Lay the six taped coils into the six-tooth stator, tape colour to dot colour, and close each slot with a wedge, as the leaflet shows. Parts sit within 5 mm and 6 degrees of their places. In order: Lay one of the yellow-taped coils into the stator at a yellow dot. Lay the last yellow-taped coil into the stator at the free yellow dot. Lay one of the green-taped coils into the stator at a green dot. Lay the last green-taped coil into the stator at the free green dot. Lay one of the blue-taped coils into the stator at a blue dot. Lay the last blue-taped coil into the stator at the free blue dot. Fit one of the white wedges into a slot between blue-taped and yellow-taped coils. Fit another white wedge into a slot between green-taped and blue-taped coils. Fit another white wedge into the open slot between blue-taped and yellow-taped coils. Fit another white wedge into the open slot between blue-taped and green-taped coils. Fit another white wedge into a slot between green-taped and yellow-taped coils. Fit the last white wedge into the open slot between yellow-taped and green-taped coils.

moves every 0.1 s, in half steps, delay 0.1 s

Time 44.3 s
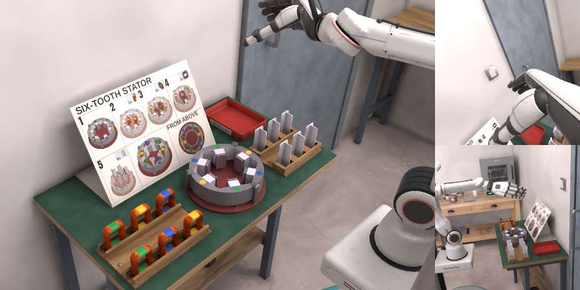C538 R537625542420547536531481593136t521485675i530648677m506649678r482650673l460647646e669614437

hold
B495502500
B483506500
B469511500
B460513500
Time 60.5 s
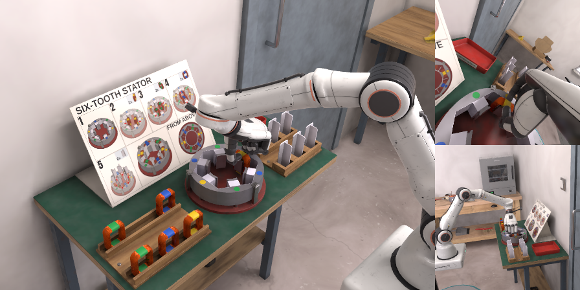C538 R534725525505600506573492568003t525548653i525584656m509561596r486557586l470558577e597624457

R510496506m500501496r500501496l500501497
R506496503498500501500
Rt502514495m500502498r499502498
hold
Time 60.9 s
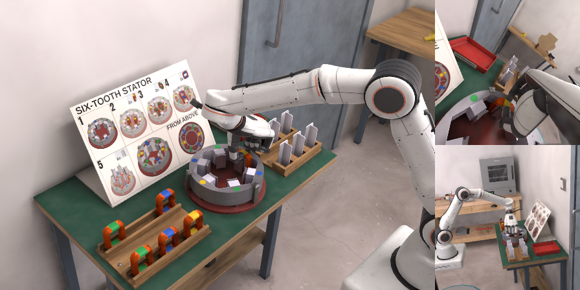C538 R535725526502600502573497569004t524548654i526584656m509562590r486558581l469559573e600622457

Rt502510496i502490495m500501499
Rt500504499i500497499m500499500r500499500
Rt500499500i500501500m500499501
Rr501499500
Rt500499499i500502499
Rt500499499i500503500
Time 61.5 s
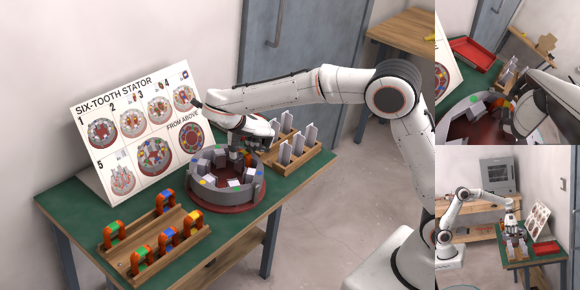C538 R535725526502600502573497569008t524545654i525584656m509563590r486559580l469559573e600622458

Rt500496501i499507500m500499502r500499502l500499502
Rt500494501i499507500m500499508r500497504
R503498501t500494501m500499510r499499508l501497507
Rt500498500m500500509l500499505
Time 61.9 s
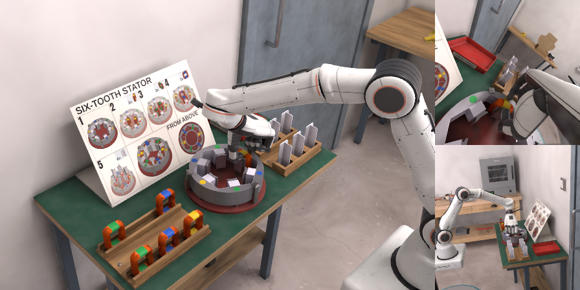C538 R536725527502600503573497568015t524540655i525591656m509561593r487557582l469558574e600622458

Rt500502500m499501507r500500504l500499503
Rr500500503l500500502
Rr500501505l501500502
Rm500500501r500500503l501500502
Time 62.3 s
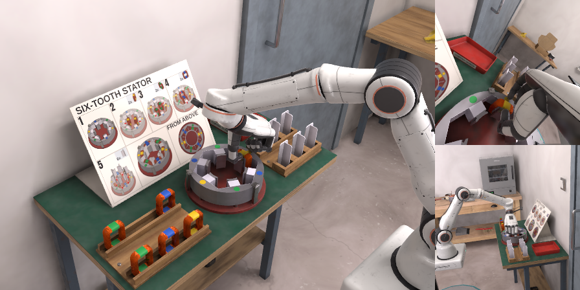C538 R536725527502600502573497568017t524539655i524593656m509562604r486556589l469556580e600622458

R502492499r500500503l500500502
R501470497500498500500m500500501l500500502
R497448490500492500500l500500502
R481450460500472500500
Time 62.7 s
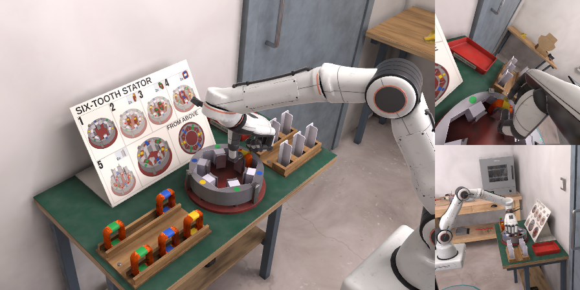C538 R535722527502600503572497569016t524540655i524593656m509562605r486557594l469556583e601621457

R463468431500452500500l501499501
R453486412500440500500l501499501
R453496412500438500500
R452498410501436502500
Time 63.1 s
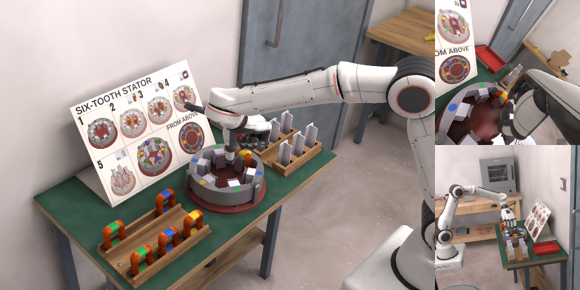C538 R528715514502600503547496588016t524540655i524593656m509562605r486557594l470556584e607616449

R451498408501436502500
R451500408499434503500
R451500408498434501500
R452498410498436501500
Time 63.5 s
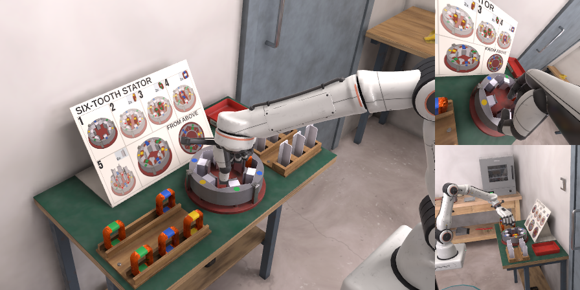C538 R517715494500600505500495600016t524540655i524593656m509562605r486557594l470555584e615612441

R453498412497438504500
R453498412497436504500
R454500416496438502500
R461498428496448502500
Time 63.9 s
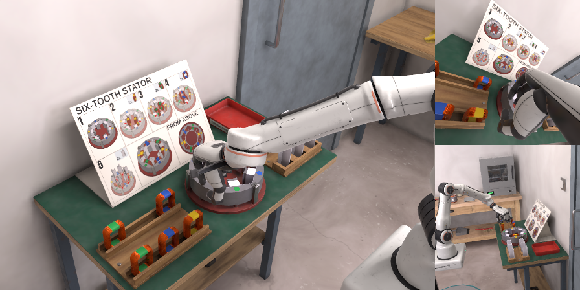C538 R506715475499600505454495588016t524540655i524593656m509562605r486557594l470555584e620610438

R472498449497464504500
R486498474497480504500
hold
R503500501
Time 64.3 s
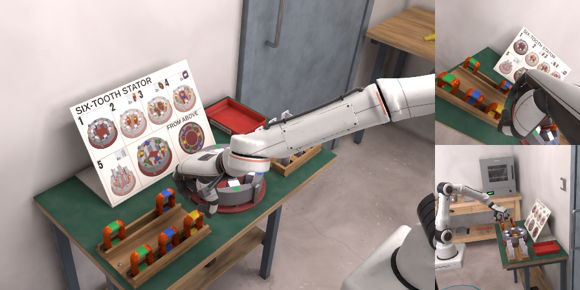C538 R499715463497600504430495571016t524540655i524593656m509562605r486557594l470555584e621609437

hold
R503500501
R503512501
R501526502
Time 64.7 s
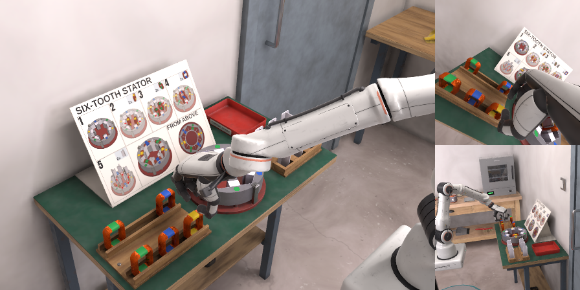C538 R499715463496600503430495571016t524540655i524593656m509562605r486557594l470555584e622609437

R501534502
R503534501
R503530501
R503526501
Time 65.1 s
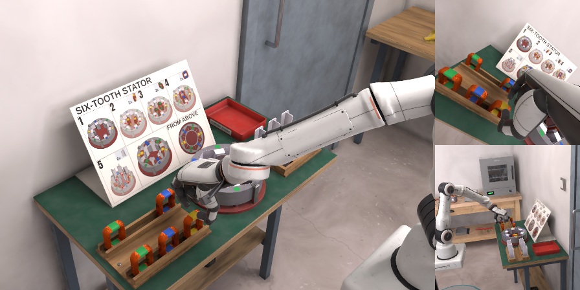C538 R499722463497600503430495571016t524540655i524593656m509562605r486557594l470555584e619610437

R503514501
hold
hold
hold
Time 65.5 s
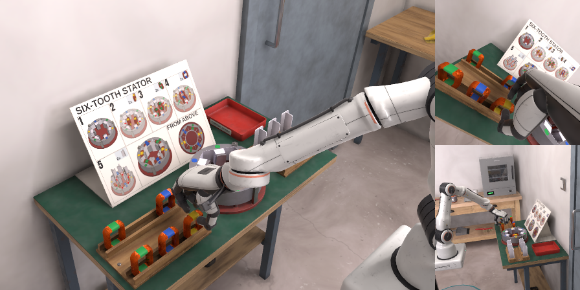C538 R499726463496600503430495571016t524540655i524593656m509562605r486557594l470555584e617611437

Rt500503500i500498501
Rt500505500i500495501
Ri500495500
Ri501494500
Rt500502500i501494500
Ri501494500
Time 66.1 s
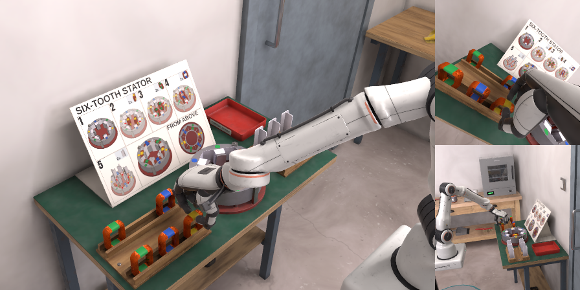C538 R499726463496600503430495571009t524545655i525589657m509562605r486557594l470555584e617611437

Rt500499499i500494499
Rt500502498i500497498r500500499
Rt501508496i501492495m500500496r500501496l500501497
Rt502514494i503488493m500500495r500500496l501500496
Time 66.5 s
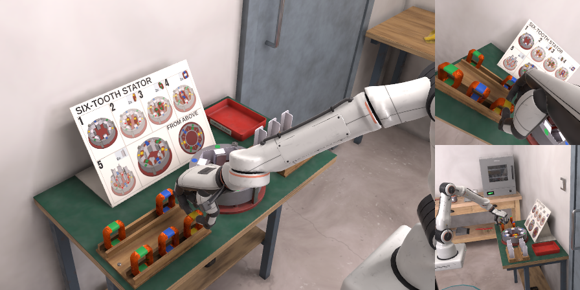C538 R499726463496600503430495571007t524544655i525584657m509562605r486557594l470555584e617611437

Rt502514494i503487493m500500495r500500496l501501496
Rt501515494i502486493m500500495r500500496l501501496
R502490499m500500496r500500496
R502468499m500500496r500501496l500501497
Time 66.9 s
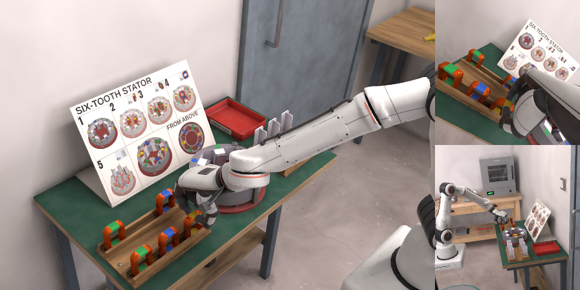C538 R499726463496600503430495571004t525547653i526583656m509562599r486557588l470557579e617611437

R501442502m500500496r499501496l500501497
R502420504m500500496r499501496l500501497
R503414505500496500500m500500496r499501496l500501497
R509424516500484500500m500501497l500501497
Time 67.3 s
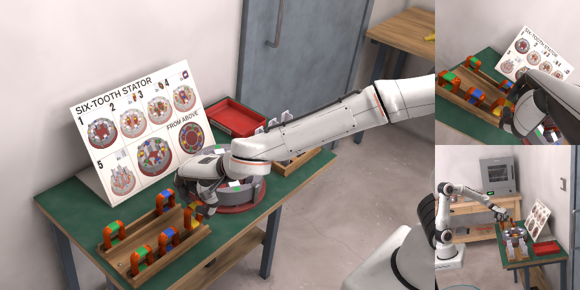C538 R499715464496600503430495571004t524547654i525583656m509562593r486558583l470558575e622609437

R512442527500472500500
R515464537497466499500m500502498r500502499
R516482539497464499500
R515492537498466501500
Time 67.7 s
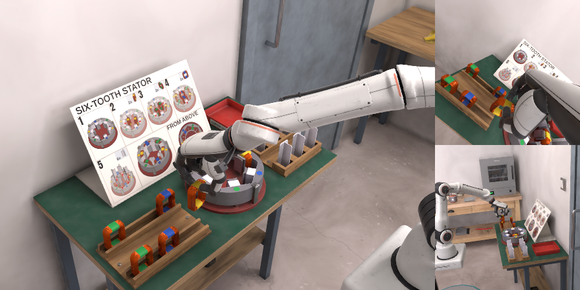C538 R501703468496600503418495557005t524547654i525583656m509563590r486559580l469559573e630607438

R514496534499470503500r500502499
R514498534500472500500
R515500533500472500500
R513500529498474501500
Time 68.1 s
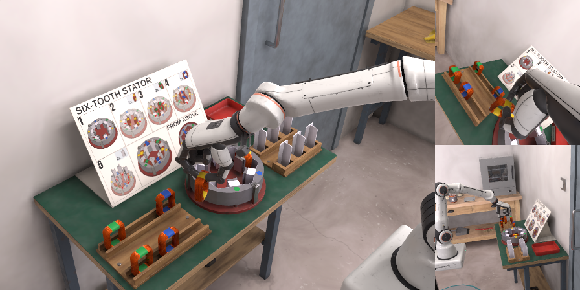C538 R503702476496600501407496536005t524547654i525583656m509564589r486561580l469559572e633607440

R513500529498474501500
R513498532500472500500
R514498534500470500500
R515500535498468501500
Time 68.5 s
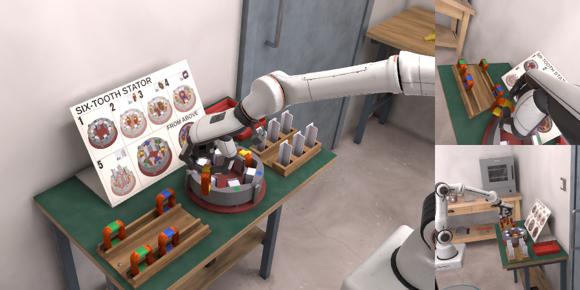C538 R506703482495600500401495515005t524547654i525583656m509564589r486561580l469559572e632607442

R515500537498466501500
R515498537500464500500
R515500537500464500500
R516502539498464501500
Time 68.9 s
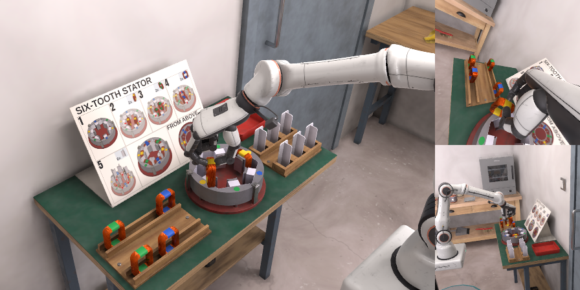C538 R508703490495600499401495489005t524547654i525583656m509564589r486561580l469559572e627609447

R517502541497462499500
R518500538499462498500
R517500536499464498500
R516500539499464498500
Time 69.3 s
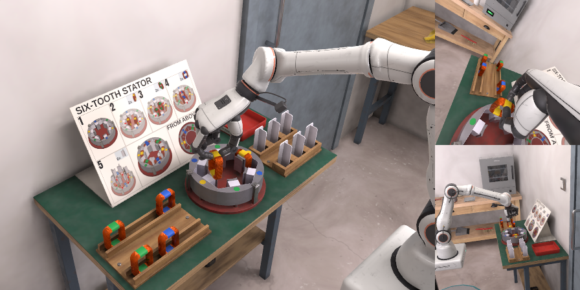C538 R511703499495600498408494461005t524547654i525583656m509564589r486561580l469559572e621612456

R516502539499462498500
R515502537498464496500
R515502533498468496500
R509500518499482498500
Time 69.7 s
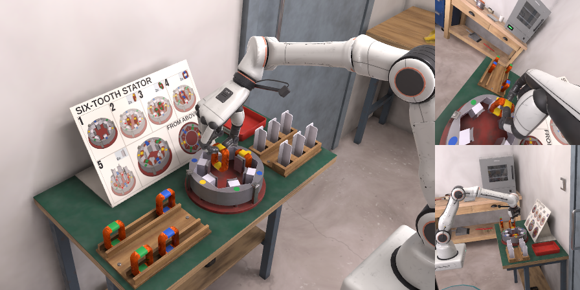C538 R514704507495600497422494437005t524547654i525583656m509564589r486561580l469559572e613618466

hold
R504498498t503514494
hold
hold
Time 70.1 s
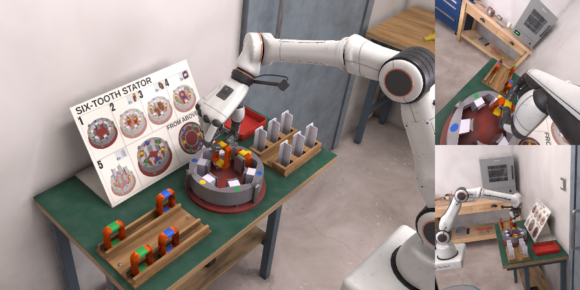C538 R515704509496600496428494431005t524547654i525583656m509564589r486561580l469559572e611620469

hold
R502508499501498497500
R500522500501496497500
R501540502
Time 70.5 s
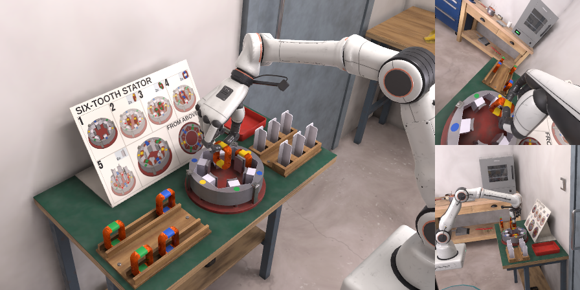C538 R515705509497600496428495431005t525547654i525583656m509564589r486561580l469559572e611620469

R503550501
R504554500
R502550499499500503500
R502542499497500504500
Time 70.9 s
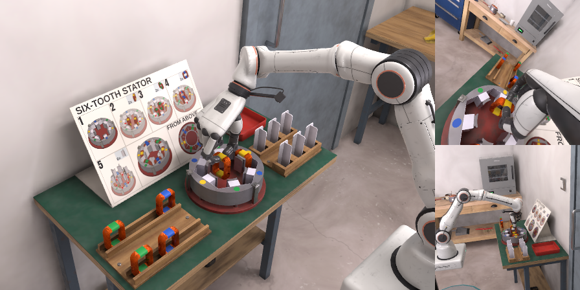C538 R515716509498600496429496430005t525547654i525583656m509564589r486561580l469559572e608623471

R504532498496500505500
R504522500493500508500
R502512499491500509500
R499506498493500508500
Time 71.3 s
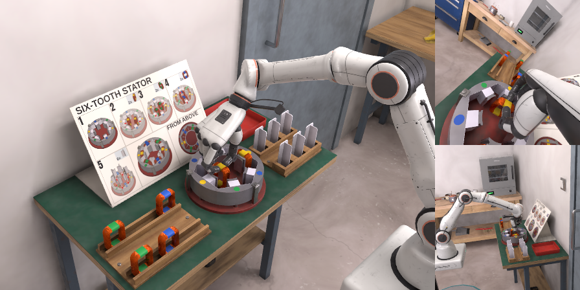C538 R515724509494600492429491430005t525547654i525583656m509564589r486561580l469559572e607625474

R497500495496500505500
R494498489
R487498484498500501500
R485498481
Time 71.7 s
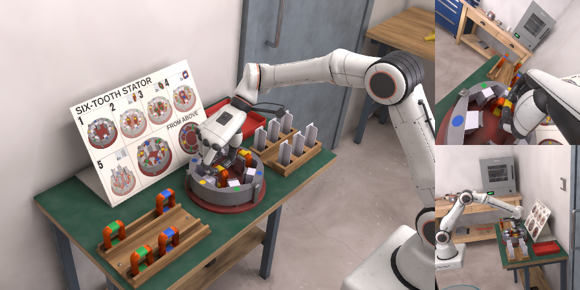C538 R514725508491599489430485431005t525547653i525583656m509564589r486561580l469559572e606626475

R486500483
R485500481
R487500484
R494500489
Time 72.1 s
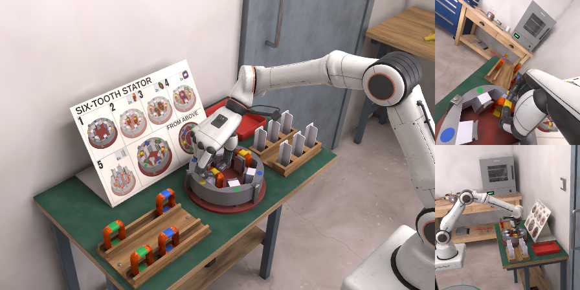C538 R510725504491599488429485431005t525547653i525583656m509564589r486561580l469559572e605626474

hold
hold
hold
R502498499505500497500t501507498i502493497
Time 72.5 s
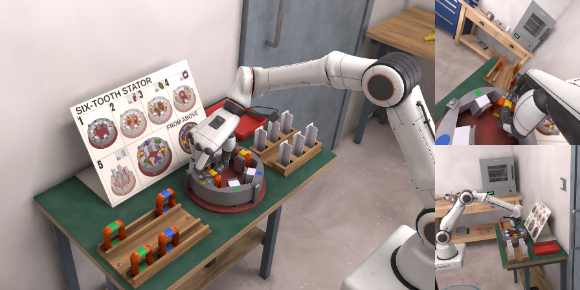C538 R509725503490599488429485431005t525547653i525583656m509564589r486561580l469559572e605626474

R502496499511502492500t500500501i500499500
R501496497517502484500t500499500i500501500
R501496497522502481500t500499499i499502500
R499496498516502487500t500499499
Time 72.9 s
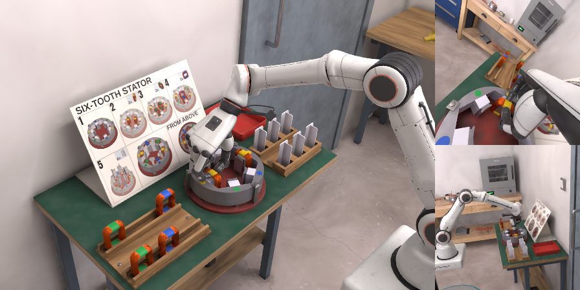C538 R509725503499600497428497431008t525545654i525584656m509564589r486561580l469559572e604625471

Rt500499499i499503500
Ri500502500
Ri500502500
Rt500504502i500498501m500498517r500496514l501496512
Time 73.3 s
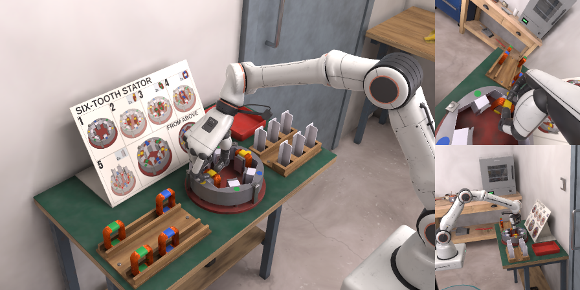C538 R509725503503600502427504431010t525544653i525586656m509564589r486561580l469559572e604624469

R503498501t500506502i500496501
Ri501495500
Rt500502499i500498499m500501502
Rt501507496i502492496m500500497r500500497l500501498
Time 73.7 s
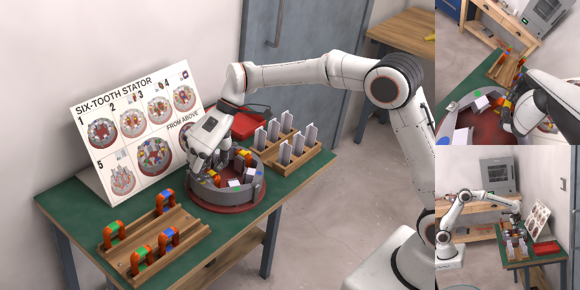C538 R509724503503600502427503431005t525547656i525585657m509562605r486557593l470555584e604624469

Rt501513494i502487493m500499495r500500496l501501496
R502498499499500503500t501514493i502486492m500500495r500500496
R504498498491500509500t501515494i502486493m500500495r500500496l501501496
R502496499483500516500m500500496r500500496
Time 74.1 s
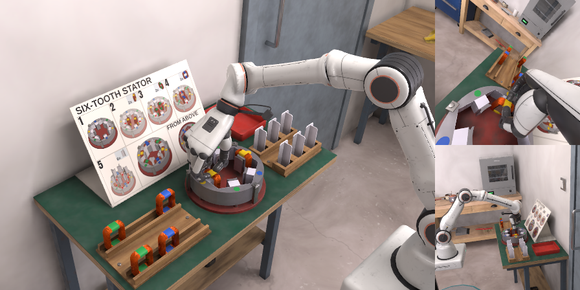C538 R509725503501600501428502431004t524548654i525584656m509562600r486557589l470556580e604624469

R495496496489500513500m500500496r500501496l501501497
R492498489496500505500t502514494m500500496r500501496l500501497
R489498483501500497500i503485492m500500496r500501496l500501497
R488498486506500494500m500500496r499501496l500501497
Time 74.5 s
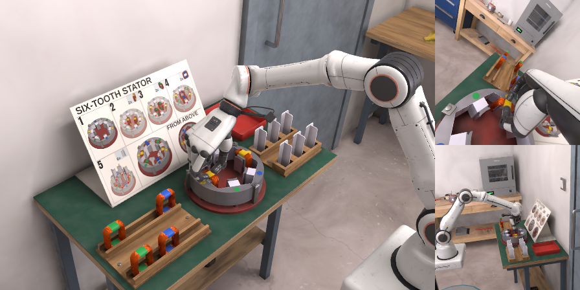C538 R507725501495600494428493431003t524549654i525584657m509562594r486558584l470558576e604624471

hold
R498496496502500499500m500501497r499502498l500501498
hold
Rm500502498r500502498l500501499
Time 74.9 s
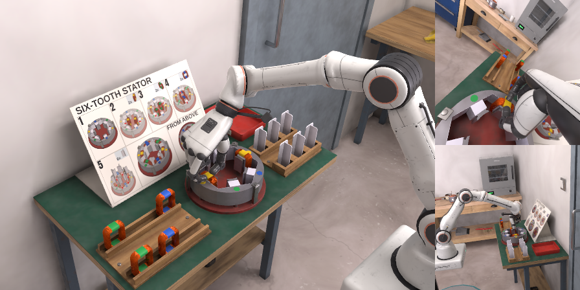C538 R506725501498600497428497431004t524548654i525583657m509562590r486559581l469559573e603624469

Rt501511496i502490495r500501499
Rt501504499i501496499m500500501r500499500
Rt500499500i500501500m500499501r500499501l500499501
Rt500499500
Rt500499499i500502499
Rt500499500i499503500
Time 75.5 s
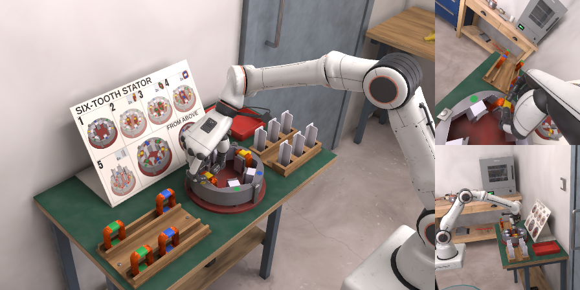C538 R506724500498600497428496431008t524545654i525584657m509563590r486559581l468559573e603624469

Rt500496500i499507500m500499503r500500502l501499502
Rt500493500i499507500m500499508r500499506l501498505
Rt499493500m500498510r500499505l500499505
Rt500498501m500500509r500496505l500500505
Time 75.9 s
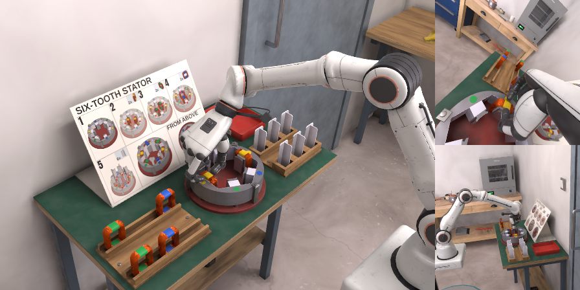C538 R506725500498600497428496431015t524541654i524591657m509562594r486559583l469558576e603624469

Rt500502501i500501500m500500507r500497505l500500504
Rt500503500
R502492499m500500503r500500503l501500502
R501470497r500501502l501500502
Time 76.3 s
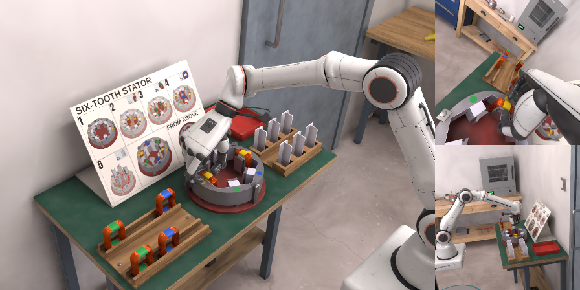C538 R506725500498600497428496431017t524539655i524593657m509561604r486555590l469557581e603624469

R493448492500506500500r500501502
R469450471500526500500r500501502l500499501
R446468450500546500500r500501502
R433484439501556502500l501499501
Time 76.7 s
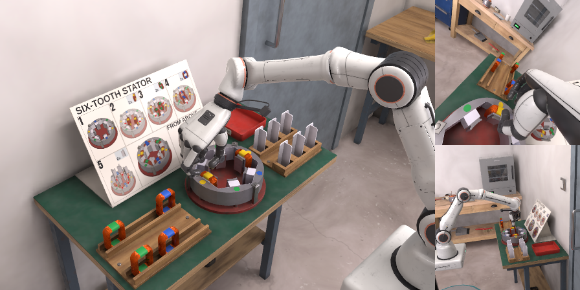C538 R503716498498600497422496438016t524540654i524593657m509561605r486556593l469557583e605622466

R430492438502558504500l501499501
R438498445502552504500
R445500448502546504500
R450498454502542504500
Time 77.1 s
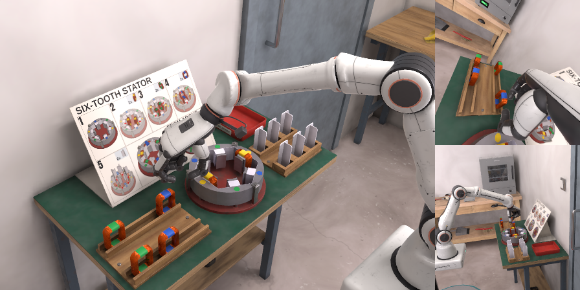C538 R488715485498600498403497475016t524540654i524594657m509561605r486557594l470556585e607618456

R458498459504536503500
R462498464505532504500
R463498465502530504500
R464498467502528504500
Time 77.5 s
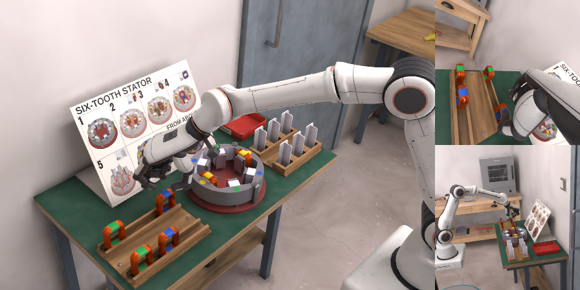C538 R477715476497600499400497503016t524540654i524594657m509561605r486557594l470556585e605617450

R468498470502526504500
R467498468501528502500
R464498467503530501500
R460500465503532501500
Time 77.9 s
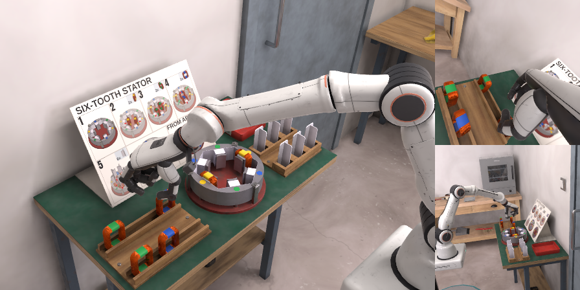C538 R469715469496600500403497525016t524540654i524594657m509561605r486557594l470556585e601619446

R455498458503536501500
R444500451503544501500
R437500446504550503500
R444500451504546503500
